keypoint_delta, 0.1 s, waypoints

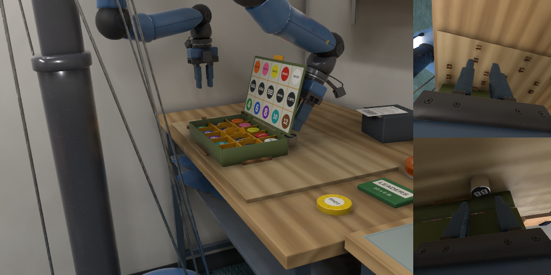R 207 303 1020, -48 86 -16, 32 0 -95, 46. L -22 240 1341, 0 100 0, 93 0 36, 29. Base. Camera 376, -2 31 95, 100 6 0

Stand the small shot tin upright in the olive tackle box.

R500502499500500501499501501 L500500499500499500500499500 B500500500
